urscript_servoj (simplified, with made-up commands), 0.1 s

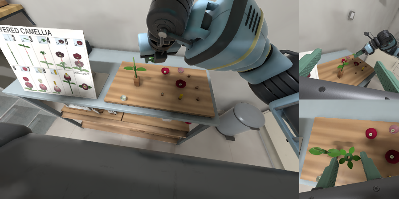R joints 117 10 -68 102 -123 100 64, 544 37 209, 52 16 -84, 31 -95 1, 46. L joints 33 55 51 127 -60 69 -15, 396 367 367, 64 -76 -7, -76 -64 7, 110. Torso joints 322. Base. Camera 209 9 448, 53 7 -85, 13 -99 0
right: servoj([2.0387, 0.1766, -1.1879, 1.7866, -2.1525, 1.7380, 1.1192])
right: rq_move(149)
left: servoj([0.5701, 0.9545, 0.8950, 2.2101, -1.0535, 1.2051, -0.2639])
left: rq_move(0)
set_torso([0.322])
set_base([0.000, 0.000, 0.0000])

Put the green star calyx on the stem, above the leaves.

right: servoj([2.0703, 0.0843, -1.1946, 1.6795, -2.1632, 1.7261, 1.1118])
right: rq_move(153)
